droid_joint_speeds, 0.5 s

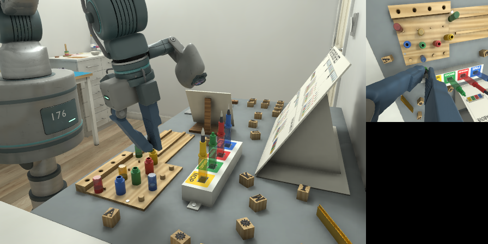R joints 22 51 81 15 48 -7, 651 -201 115, 9 17 -98, 42 89 19, 7. Torso joints 250. Base. Camera 915 -613 336, -40 85 -34, 91 42 -2

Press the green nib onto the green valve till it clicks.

[-0.29, 0.23, -0.63, -0.07, 0.39, 0.10, 0.94, 0.000, 0.000, 0.000, 0.000]
